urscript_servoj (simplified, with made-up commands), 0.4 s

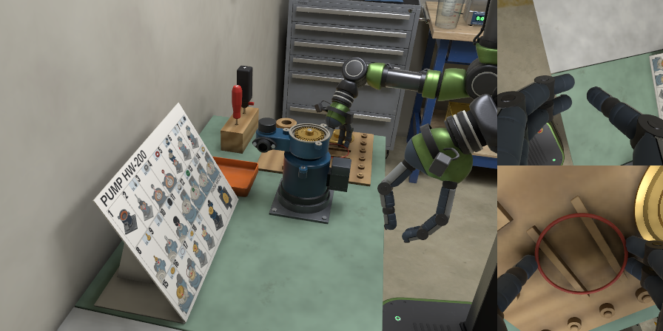R joints 19 -11 100 39 -79 103, 415 -267 17, -1 0 -100, -60 -80 0, 84, tips 0 -50 145, 12 50 146, -12 51 146. L joints 49 -6 138 43 -92 115, 399 457 293, 34 25 -91, 87 -45 20, 13, tips 0 15 145, 12 -14 147, -12 -15 147. Torso joints 723. Base. Camera 590 1042 740, 5 -85 -52, -100 -7 2
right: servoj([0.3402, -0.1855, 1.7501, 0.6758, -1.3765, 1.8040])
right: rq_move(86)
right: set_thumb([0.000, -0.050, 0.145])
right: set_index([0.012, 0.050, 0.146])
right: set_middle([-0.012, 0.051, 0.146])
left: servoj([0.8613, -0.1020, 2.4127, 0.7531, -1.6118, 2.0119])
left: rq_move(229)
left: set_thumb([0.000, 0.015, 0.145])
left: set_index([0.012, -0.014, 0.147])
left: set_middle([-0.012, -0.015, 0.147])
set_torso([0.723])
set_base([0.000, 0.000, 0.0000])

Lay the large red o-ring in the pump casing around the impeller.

right: servoj([0.3362, -0.1900, 1.8108, 0.6689, -1.4178, 1.8426])
right: rq_move(115)
right: set_thumb([0.000, -0.046, 0.145])
right: set_index([0.012, 0.047, 0.146])
right: set_middle([-0.012, 0.048, 0.147])
left: servoj([0.8622, -0.1024, 2.4132, 0.7538, -1.6121, 2.0115])
left: rq_move(230)
left: set_thumb([0.000, 0.015, 0.144])
left: set_middle([-0.012, -0.016, 0.147])
set_base([0.000, 0.000, 0.0003])
